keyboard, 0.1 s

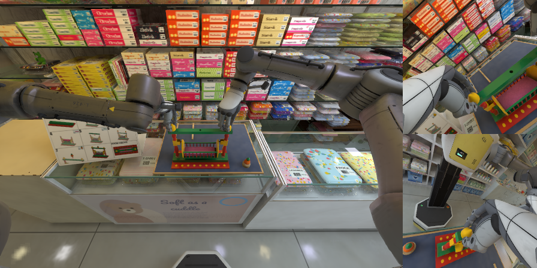R 113 366 437, 1 100 0, -64 1 -77, 19, tips 15 31 134, 26 66 135, 7 66 135, -11 45 65. L -128 367 438, -1 100 -1, -8 -1 -100, 18, tips 15 -32 134, 26 -68 136, 7 -64 135, -11 -44 66. Base. Head 0 43. Camera 1485, 0 68 73, 100 0 0

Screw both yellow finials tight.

R> e8 x15 ring 0 0 -1 L> e8 x15 middle -1 1 0 ring 0 -1 -1
